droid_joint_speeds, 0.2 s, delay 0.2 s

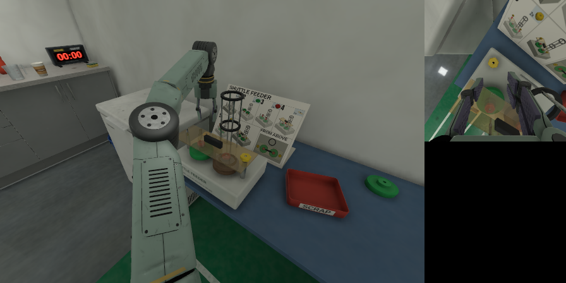R joints -4 111 92 42 75 100 -18, 868 -211 168, 6 -3 -100, -36 -93 0, 48. Torso joints 619. Base. Camera 239 -28 514, 76 -25 -59, -31 -95 0

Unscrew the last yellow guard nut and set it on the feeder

[-0.37, 0.10, -0.26, 0.69, -0.06, 0.04, 1.51, 0.60, 0.000, 0.000, 0.000, 0.00]
